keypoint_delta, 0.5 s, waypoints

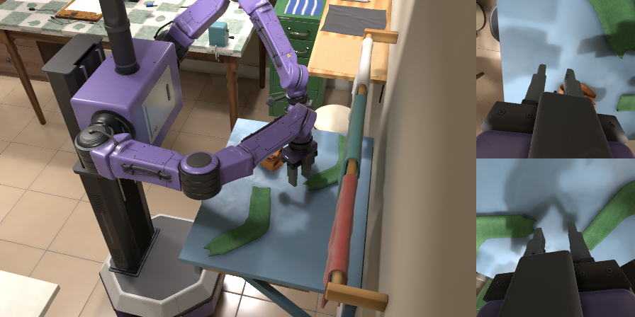R 150 987 933, 4 100 -6, -80 0 -60, 40. L 183 995 1154, 18 98 -6, -28 0 -96, 32. Base. Camera 1865, -2 70 72, 100 3 0

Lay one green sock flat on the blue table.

R534543542506499501500502510 L616529548533493496519495499 B500500500
